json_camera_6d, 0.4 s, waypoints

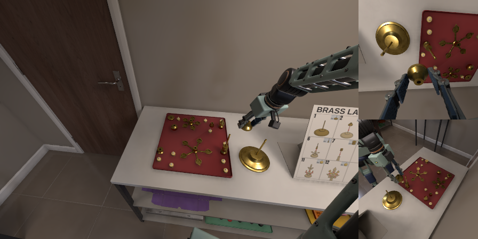R 308 18 684, -7 44 90, -98 12 -13, 53. Camera 727, 0 -71 -70
{"arm": {"position": [0.308, 0.018, 0.684], "rotation": [0.166, 0.891, -0.422, -0.984, 0.119, -0.135], "gripper": 0.053}}

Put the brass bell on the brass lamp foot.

{"arm": {"position": [0.394, 0.048, 0.663], "rotation": [0.206, 0.885, -0.417, -0.975, 0.152, -0.161], "gripper": 0.043}}
